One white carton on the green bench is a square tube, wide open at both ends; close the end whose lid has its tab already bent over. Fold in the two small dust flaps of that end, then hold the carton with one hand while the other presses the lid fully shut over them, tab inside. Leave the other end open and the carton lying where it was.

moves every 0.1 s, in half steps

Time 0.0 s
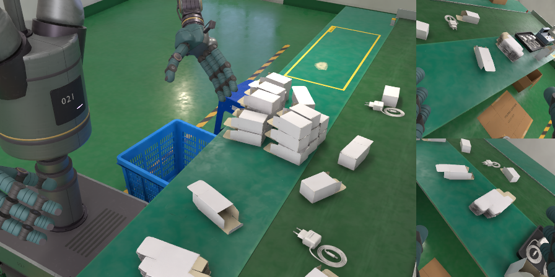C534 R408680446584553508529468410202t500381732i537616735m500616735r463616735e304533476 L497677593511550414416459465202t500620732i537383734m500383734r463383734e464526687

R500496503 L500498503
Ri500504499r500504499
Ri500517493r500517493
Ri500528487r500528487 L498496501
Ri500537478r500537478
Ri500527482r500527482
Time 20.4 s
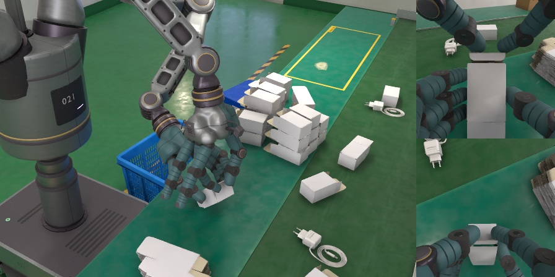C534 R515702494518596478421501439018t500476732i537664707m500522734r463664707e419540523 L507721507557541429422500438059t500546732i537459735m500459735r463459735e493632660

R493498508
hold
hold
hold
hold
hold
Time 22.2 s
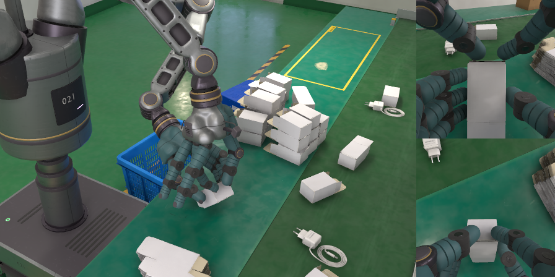C534 R513704496518596478421500439018t500476732i537664707m500522734r463664707e420540525 L507721507557541429422500438059t500546732i537459735m500459735r463459735e493632660

R494502505
R494502505
R494502505t500500499
R495502504
R495502504
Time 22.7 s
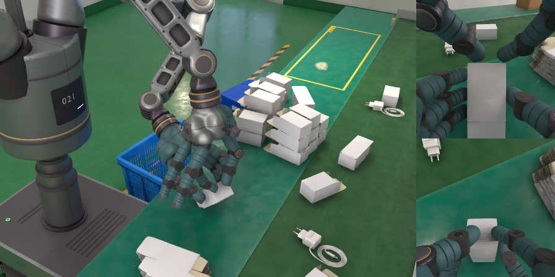C534 R513705497518596478421501439018t500476731i537664707m500522734r463664707e420540526 L506721507557541429422500438059t500546732i537459735m500459735r463459735e493632660

R494502505500500503500
R494502505
R497496500500500500500 L498496501
Rt500500501
R497496500
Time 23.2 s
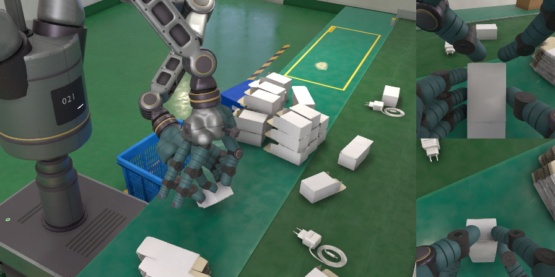C534 R513705497518596478421500439018t500476732i537664707m500522734r463664707e420540526 L506721507557541429422500438059t500546732i537459735m500459735r463459735e493632660

hold
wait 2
R501490494
R507480490
R509472486
R507472487
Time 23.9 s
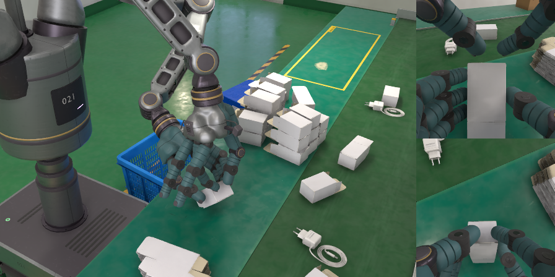C534 R514702495517596477421500439018t500476732i537664707m500522734r463664707e419540524 L506721507557541429422500438059t500546732i537459735m500459735r463459735e493632660

R504482492
hold
R498496501500500500500 Lt500493499r500504499
hold
hold
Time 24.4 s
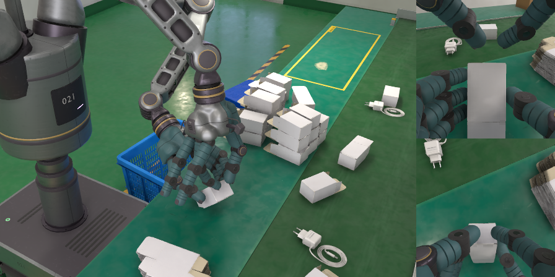C534 R515700494517596478421500439018t500476732i537664707m500522734r463664707e419539523 L506721507557541429422500438059t500546732i537459735m500459735r463459735e493632660

R499476496 L499494498508500507500
R497454490502500499500 L500492497518500514500
R489428478504500495500 L502490496525500519500
R474420469506500495500e450460468 L502494496530500523500
R459422463506500495500e439456463 L501498494531498524500
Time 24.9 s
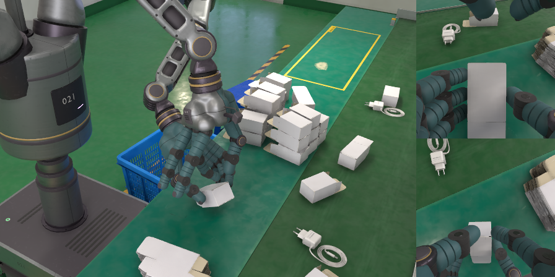C534 R513687490520596479421503439018t500476732i537664707m500522734r463664707e411532520 L507722507551558436421500438059t500546732i537459735m500459735r463460735e496615653

R445432461505500496500 L501500494532498526500
R433446458505500496500 L504506495532500526500
R427452457505500496500 L505508496532500526500
R422462457505500496500 L506510495531500524500e480416415
R421470459506500498500 L505510494530500523500e480446425
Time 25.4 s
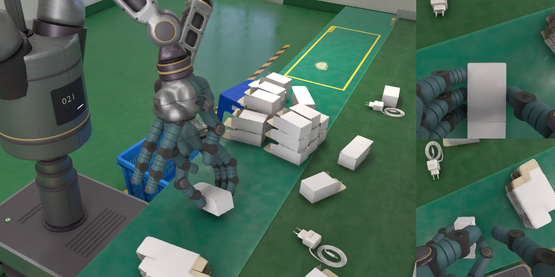C534 R499674481525595482421509439018t500476732i537664707m500522734r463664707e390519511 L507725506537580453422500438059t500546732i537459735m500459735r463460735e494590635

R421478462506500498500 L505512494530500523500e481474429
R427480467506500498500 L504514495527498522500e483492435
R438486474504500499500 L502512496522498519500e486506445
R454490480 L500508497517500512500e490514460
R474496492501502502500 L498504501510500507500e493512475
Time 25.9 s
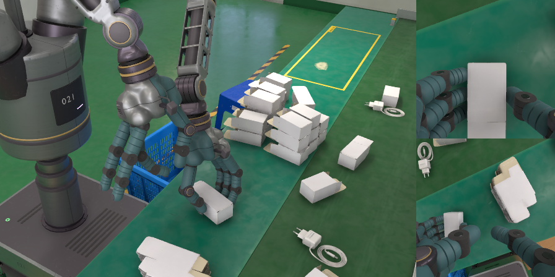C534 R479670471528595486422514439018t500476732i537664707m500522734r463664707e374513505 L508730504520595474422500438059t500546732i537459735m500459735r463460735e490587621

R492494499
hold
hold
hold
hold
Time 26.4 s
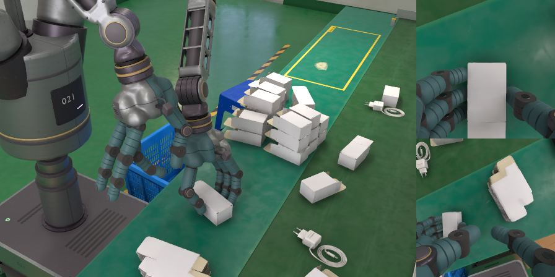C534 R478670471528595486421514440018t500476732i537664707m500522734r463664707e373512505 L508730504519595476422500437059t500546732i537459735m500459735r463460735e490587620

hold
R501496504 L502496506
R502496506
hold
R500496503
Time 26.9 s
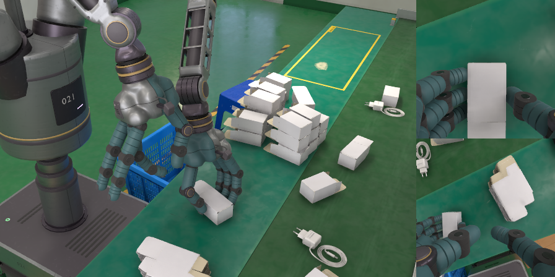C534 R479670471527595486421514440018t500476732i537664707m500522734r463664707e374513505 L508730505519595476422500437059t500546732i537459735m500459735r463460735e490586620

hold
Lt500495499i500503499m500503499r500503499
L498498501t500499500i500501500m500501500r500501500
L500500503t500501500i500499500m500499500r500499500
Lt500502500i500498500m500498500r500498500
Lt500502500i500498500m500497500r500497500
Lt500502500i500497500m500497500r500497500
Lt500506500i500492500m500492500r500492500
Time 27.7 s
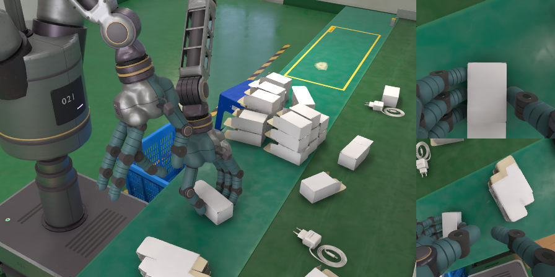C534 R479670471527595486421514440018t500476732i537664707m500522734r463664707e374513505 L509731505519595476422500437065t500549732i537456735m500456735r463456735e490587620

Lt500511500i500487500m500488500r500487500
L497490502m500489500
L493470508t500506500
L491446517
L491420527
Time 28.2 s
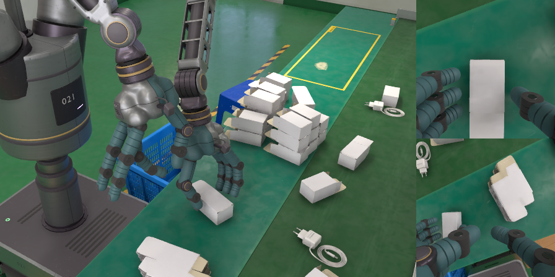C534 R479670471527595486421514440018t500476732i537664707m500522734r463664707e374513505 L507724507520595475422500437086t500559732i537444735m500444735r463444735e490582622

L493406533i500499500e500444543
L499402538
L510408546
L520412550
L527422552
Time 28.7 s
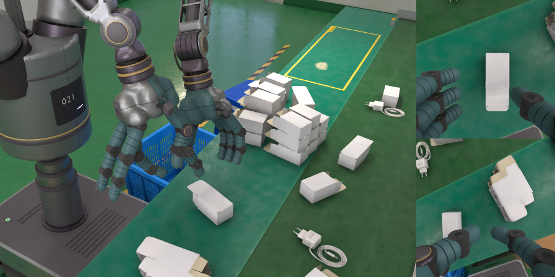C534 R479670471527595486421514440018t500476732i537664707m500522734r463664707e373513505 L509700518520595475422500437087t500559732i537444735m500444735r463444735e489564636

L527442545
L523464533
L512484516
hold
hold
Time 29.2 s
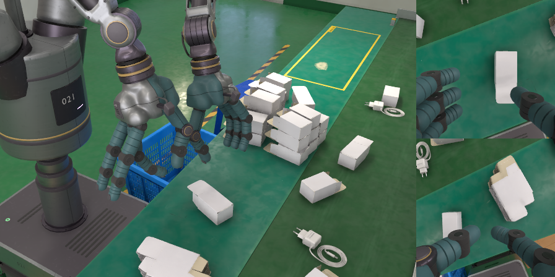C534 R479670471527595486421514440018t500476732i537664707m500522734r463664707e374513505 L513694523519595475422499437087t500559732i537444735m500444735r463444735e488559643

hold
hold
hold
L498496501
hold
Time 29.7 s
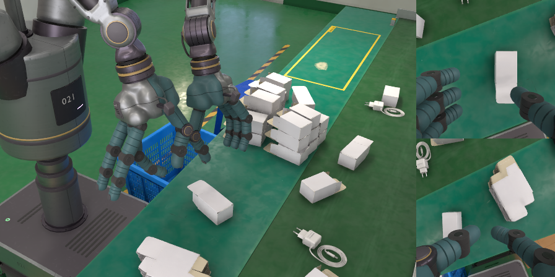C534 R479670471527595486421514440018t500476732i537664707m500522734r463664707e374513505 L513694523519595476422500437087t500559732i537444735m500444735r463444735e488559643

hold
L498496501
hold
hold
hold
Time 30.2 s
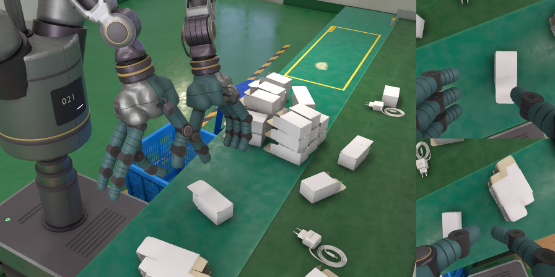C534 R479670471527595486421514440018t500476732i537664707m500522734r463664707e373513505 L513694523519595476422500437087t500559732i537444735m500444735r463444735e488559643

done
